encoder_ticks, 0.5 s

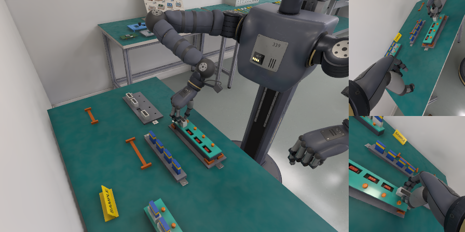R joints 96 37 -114 130 43 -84 112, 450 -119 71, 1 -1 -100, 99 -17 1, 14, tips 14 32 124, 24 61 125, 6 62 125, -11 43 56, -22 42 50. L joints 48 93 -43 126 100 -58 -9, 409 317 183, -1 1 -100, -74 67 1, 27, tips 15 -18 124, 15 -76 125, 7 -43 74, -10 -40 66, -21 -39 59. Torso joints 647. Base. Camera 919 356 646, -51 -57 -64, -75 66 1
3137,2466,750,3532,2540,1094,3325,14,14,32,124,24,61,125,6,62,125,-11,43,56,-22,42,50,2595,3102,1564,3485,3186,1392,1943,27,15,-18,124,15,-76,125,7,-43,74,-10,-40,66,-21,-39,59,647,0,0,2048

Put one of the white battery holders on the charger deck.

3114,2462,738,3521,2512,1101,3333,0,18,62,111,21,46,119,5,49,119,-10,43,56,-22,42,50,2596,3096,1565,3482,3184,1388,1944,27,15,-18,124,15,-76,125,7,-43,74,-10,-40,66,-22,-39,60,646,0,0,2048
